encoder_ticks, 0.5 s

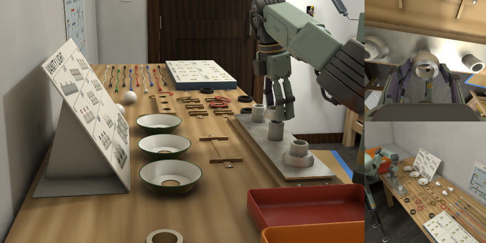R joints -49 102 58 139 47 99 81, 422 -109 957, -18 0 -98, 1 -100 0, 68. Torso joints 603. Base. Camera 917 809 1253, -24 -92 -31, -97 25 1
1489,3212,2707,3633,2584,3173,2972,68,603,0,0,2048

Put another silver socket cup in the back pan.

1483,3185,2754,3657,2635,3158,2977,58,603,0,0,2048
